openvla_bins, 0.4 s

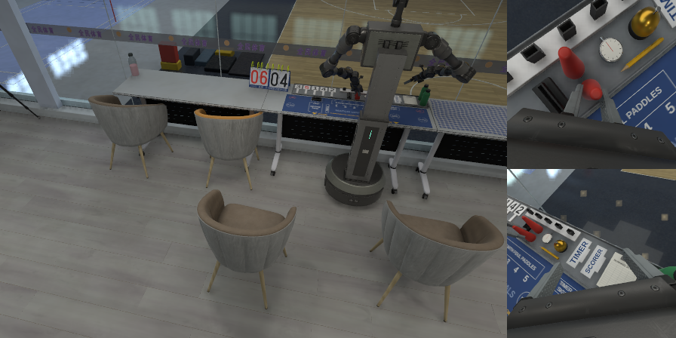R 1355 -757 2794, -34 11 93, 87 -33 36, 110. L 949 -683 2945, 38 54 75, 46 60 -66, 31. Base. Camera 2269, 0 -74 -67

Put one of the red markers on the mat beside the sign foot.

128 128 128 128 128 128 255 127 113 114 128 128 128 47 128 128 128
